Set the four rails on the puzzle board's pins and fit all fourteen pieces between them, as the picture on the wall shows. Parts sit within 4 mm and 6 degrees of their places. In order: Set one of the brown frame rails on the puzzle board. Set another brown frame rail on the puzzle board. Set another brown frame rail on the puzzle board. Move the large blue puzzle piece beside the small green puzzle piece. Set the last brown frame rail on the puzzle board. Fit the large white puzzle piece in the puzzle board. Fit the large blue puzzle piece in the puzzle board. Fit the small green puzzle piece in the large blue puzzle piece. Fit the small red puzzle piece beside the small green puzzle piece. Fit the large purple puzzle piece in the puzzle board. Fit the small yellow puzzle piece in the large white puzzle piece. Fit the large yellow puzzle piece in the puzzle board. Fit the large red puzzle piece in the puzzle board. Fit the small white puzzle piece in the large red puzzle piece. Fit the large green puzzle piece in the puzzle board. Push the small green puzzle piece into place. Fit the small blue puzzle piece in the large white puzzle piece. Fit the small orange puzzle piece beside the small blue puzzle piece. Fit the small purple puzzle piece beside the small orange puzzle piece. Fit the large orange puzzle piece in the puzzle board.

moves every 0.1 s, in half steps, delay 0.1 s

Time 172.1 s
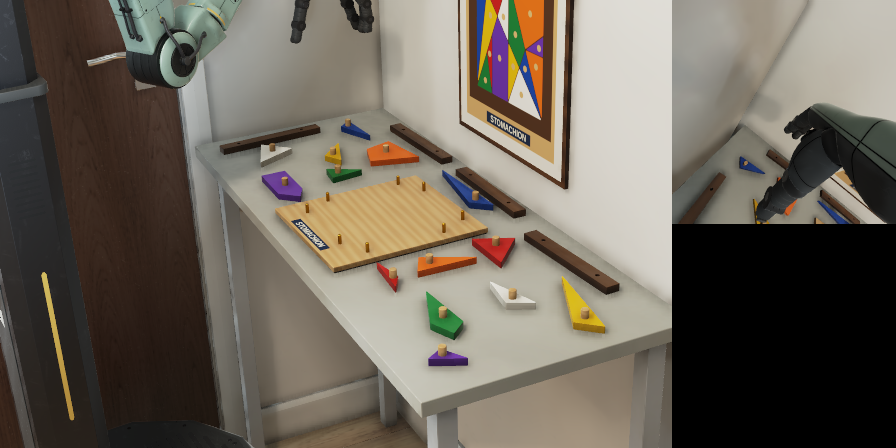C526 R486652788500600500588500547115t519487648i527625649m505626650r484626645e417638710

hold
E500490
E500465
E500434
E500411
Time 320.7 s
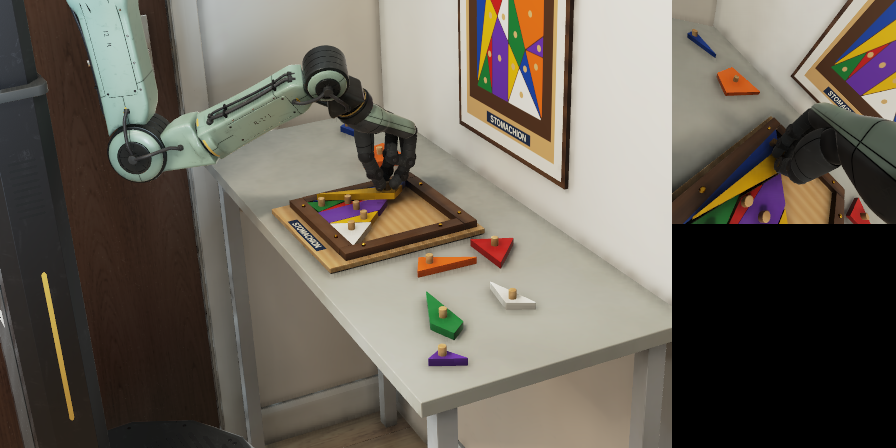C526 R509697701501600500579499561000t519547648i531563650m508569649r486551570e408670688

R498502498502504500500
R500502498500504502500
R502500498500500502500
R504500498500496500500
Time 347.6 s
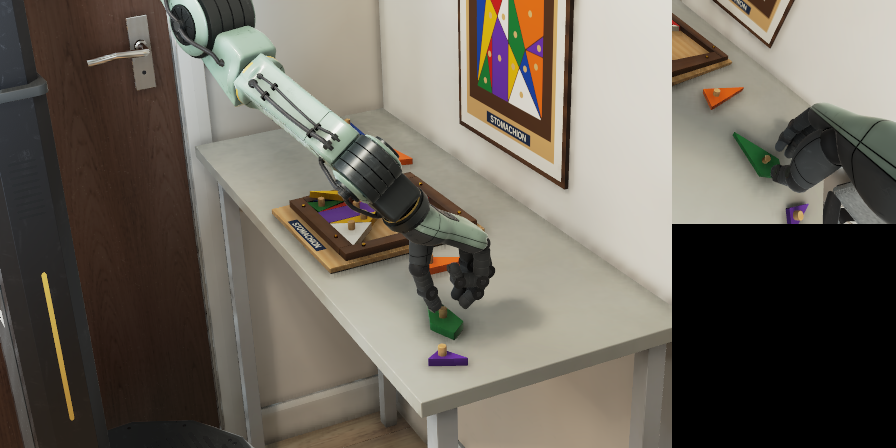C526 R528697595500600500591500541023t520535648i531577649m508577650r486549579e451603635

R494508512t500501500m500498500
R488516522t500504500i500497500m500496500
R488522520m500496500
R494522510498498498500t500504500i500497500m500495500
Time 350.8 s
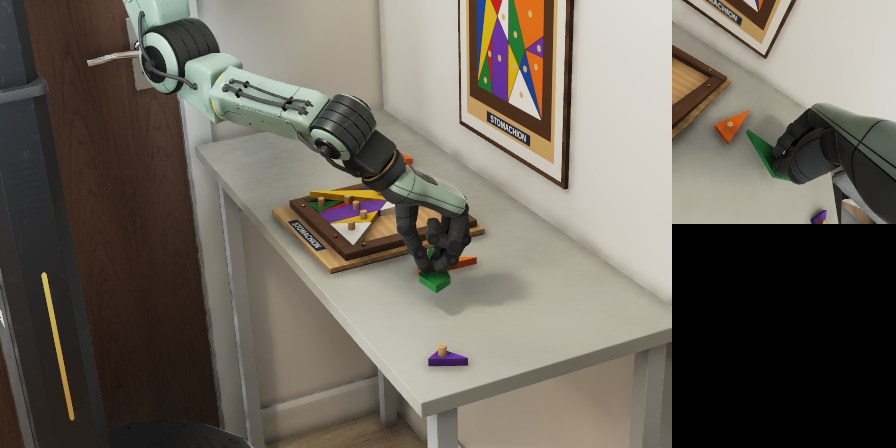C526 R524691614500600500598500520001t520545649i530566650m508565650r486551568e434623658

R484500592500536500500
R486500594502538500500
R486502596502538498500
R484502592500536498500
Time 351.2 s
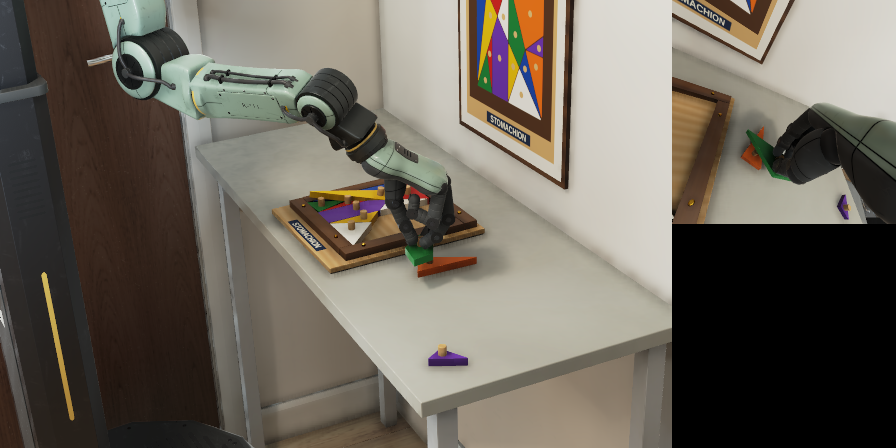C526 R520690634501600500600499492001t520545649i530566650m508565650r486552568e419631677

R486500584500532498500
R488500580502532498500
R488502578502532500500
R488502578502530500500
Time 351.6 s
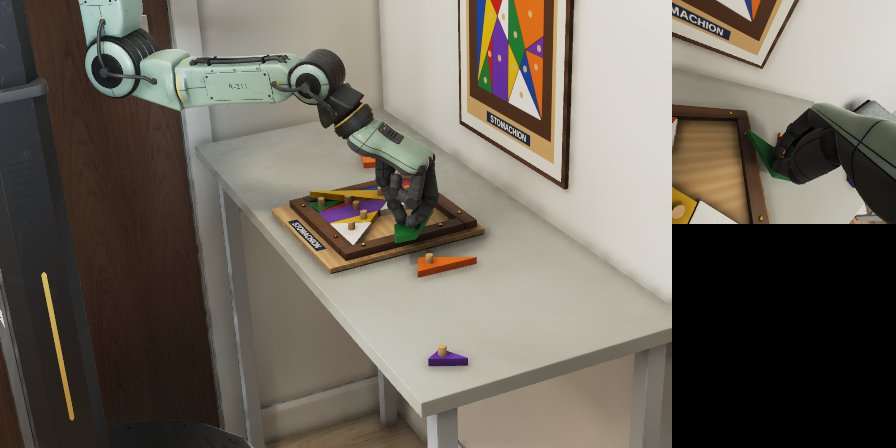C526 R517690653502600499594498467001t520545649i530566650m508565650r486552568e406633687

R488502578502530500500
R488502578502532500500
R488502578502532498500
R488502572502530498500
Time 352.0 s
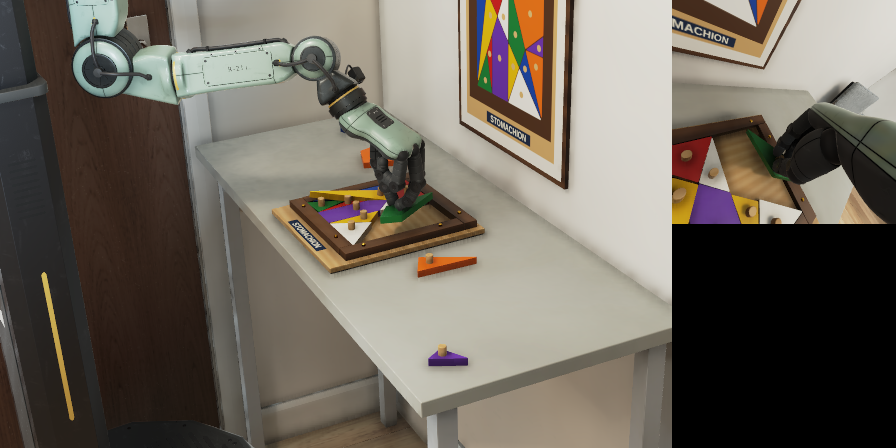C526 R514691670503600499584497445001t520545649i530566650m508565650r486552568e399633689

R490502556504522500500
R496502536504514500500
hold
R500500504
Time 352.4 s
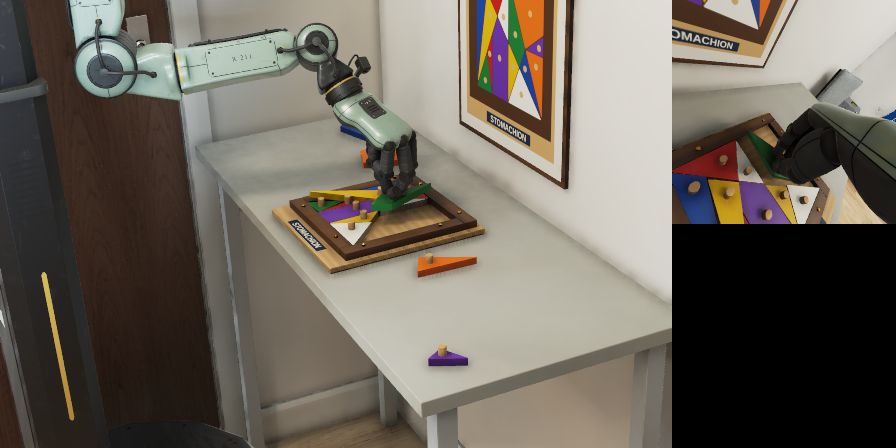C526 R512691681504600500575497433001t520545649i530566650m508565650r486552568e399633688

Rt499505499i500498499m500497499
R500500500t499504499r500500501
R500502500500498502500r500499501
R502506500500490504500r500499502
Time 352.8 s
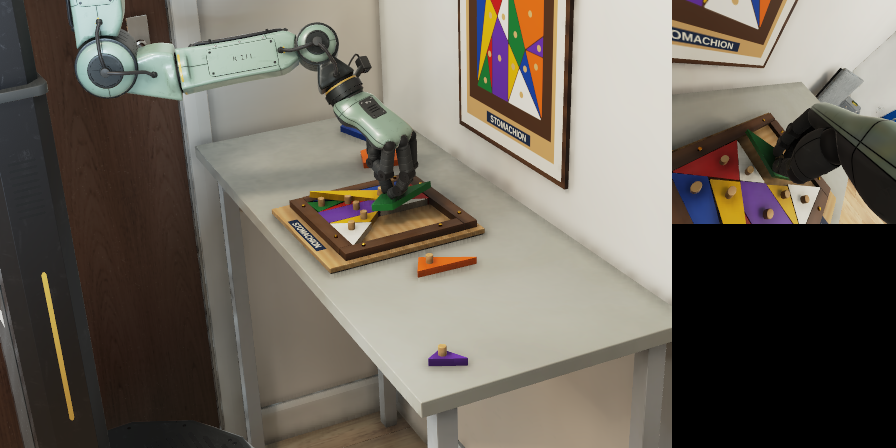C526 R512691681503600500575498434002t520545649i531566650m509565650r486552569e399633688

R502512500500484504500
R502520500
R500524500
R500522500
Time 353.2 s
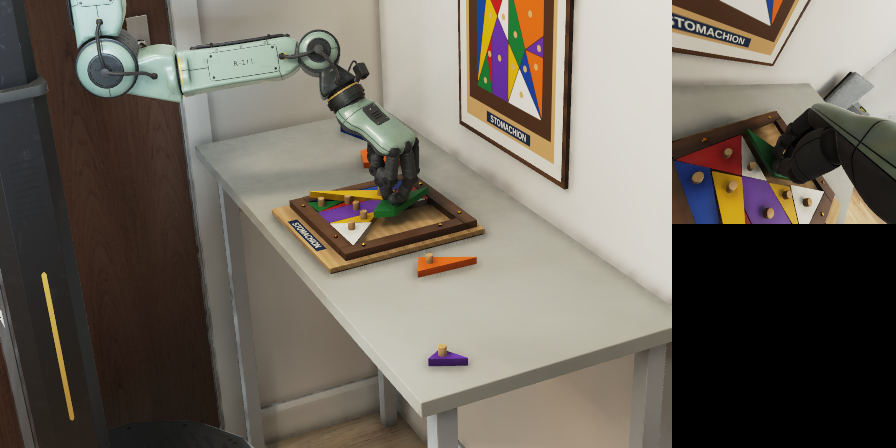C526 R512695681501600500580499439002t520545649i531566650m509565650r486551570e399633688

R498520500
R500516500
R500512502
R498506504
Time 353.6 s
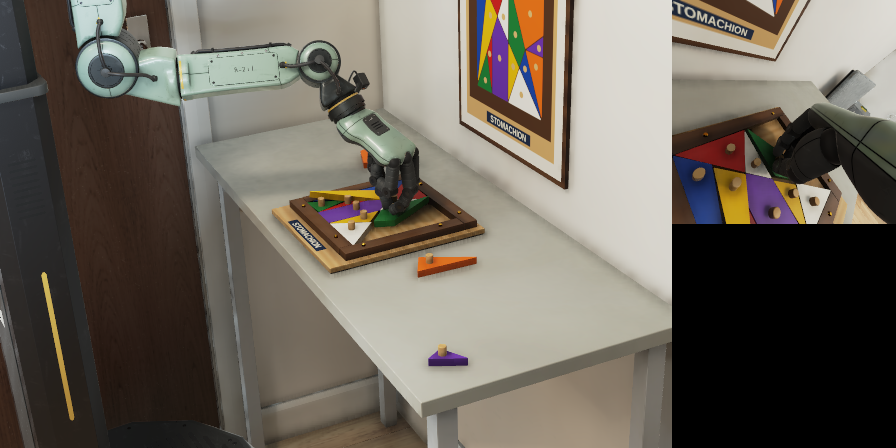C526 R512699681501600500580499439002t520545649i531566650m509565650r486551570e400633688

R496502506
R494502506
hold
R498500502
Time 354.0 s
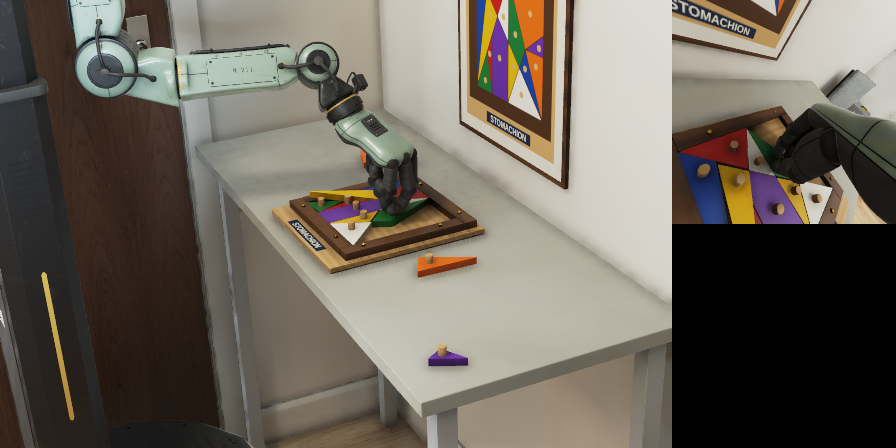C526 R512699682501600500580499439002t520545649i531567650m509565650r486551570e399633688

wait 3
Rt500502499i500499499m500499499
Rt500499500i500501500m500501500
hold
Rt500499500i500501500m500501500
Rt500499500i500501500m500501500
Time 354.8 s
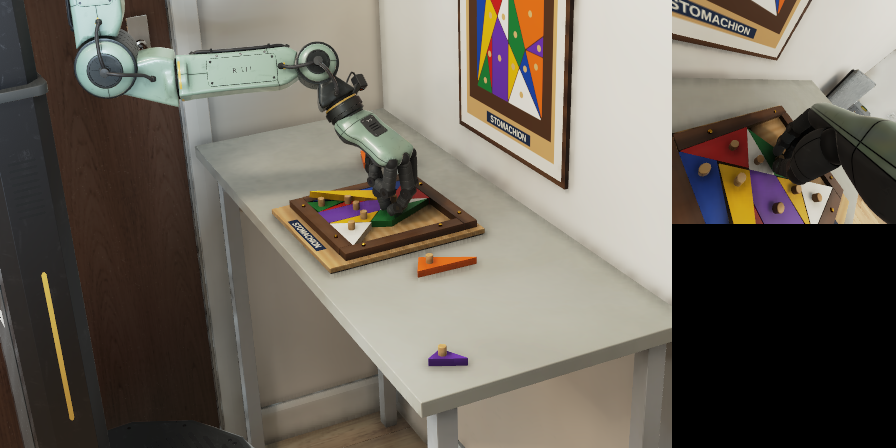C526 R511699683501600500580499439004t520544649i531568650m509566650r486551570e399633688

Rt500497500i500502500m500502500
R500498500t500493500i500506500m500507500r500499501
Rt499490500i499510500m500513500r500498505
Rt499494500i500508500m500510499r500499506
Ri500503500m500505500r500499507
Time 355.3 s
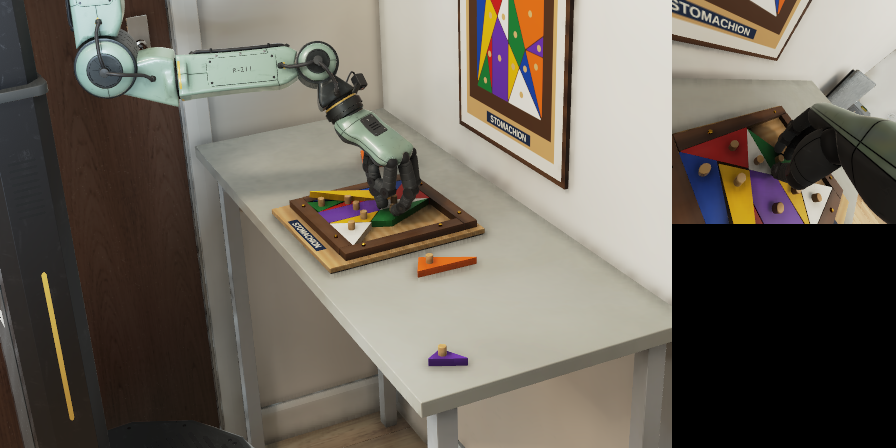C526 R511699683501600500580499439020t520536649i531576650m509575650r486549573e399633688

Rm499500500
R500492500m500499500r500499503
R500474500m500499500r500500502
R496462504500496500500
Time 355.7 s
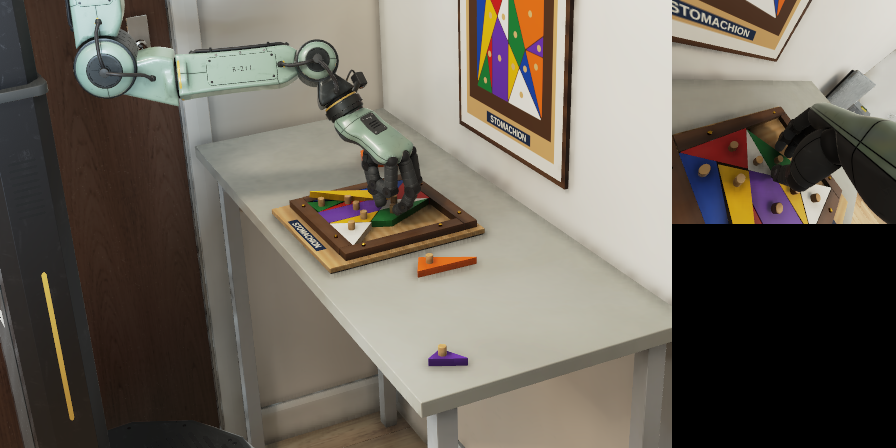C526 R511698683501600500580499439023t519535649i531577650m508577650r486548579e399633688

R492464514500492500500
R484476530500486500500
R474488550500474500500
R464498562500468502500
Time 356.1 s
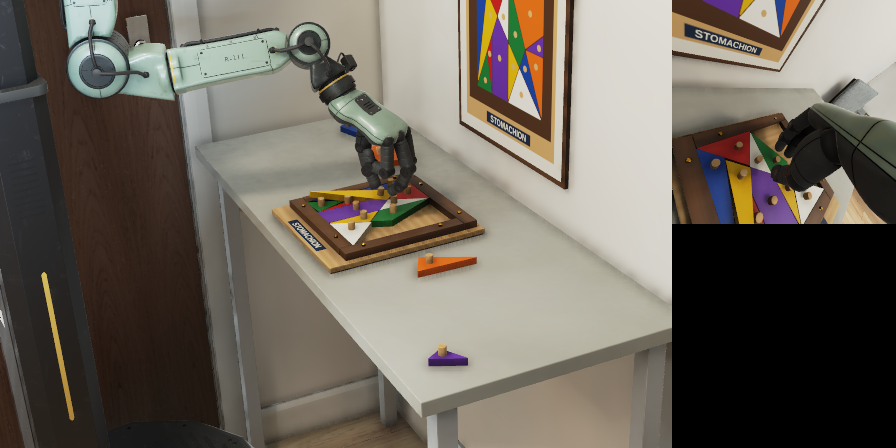C526 R509691687501600500585499447023t519535649i531577650m508577650r486549580e396633688

R462500568500466502500
R468500560500470502500
R478502540502478502500
R488502522502488500500
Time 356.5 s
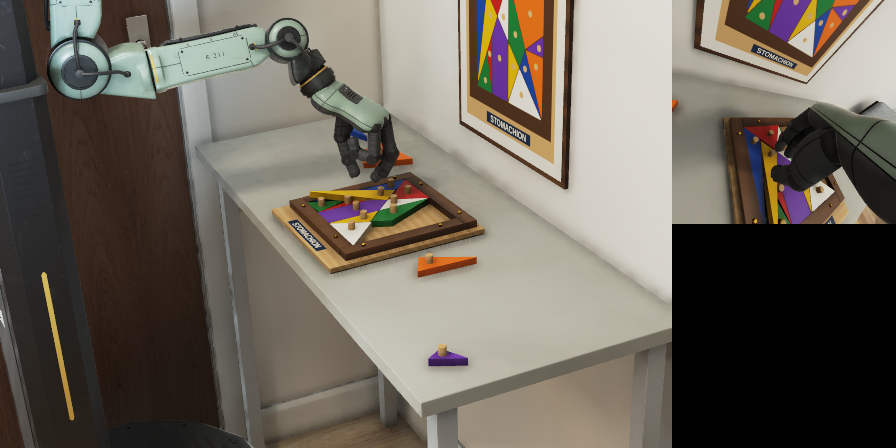C526 R501691701500600499595500468022t519535649i531577650m508577650r486549580e388632685

R496500508502494500500
R500500502
hold
hold
